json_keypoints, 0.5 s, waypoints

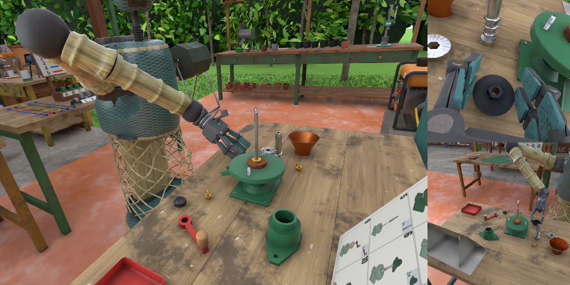R 732 -103 59, 80 18 -57, 22 -98 0, 57. Base. Camera 1207 -729 453, -63 66 -41, 74 66 -8
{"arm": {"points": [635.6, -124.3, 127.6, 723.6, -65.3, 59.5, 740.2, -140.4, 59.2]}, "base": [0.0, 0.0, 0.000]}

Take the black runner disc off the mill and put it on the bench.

{"arm": {"points": [630.7, -121.8, 101.2, 719.6, -67.3, 32.9, 734.2, -133.2, 32.7]}}
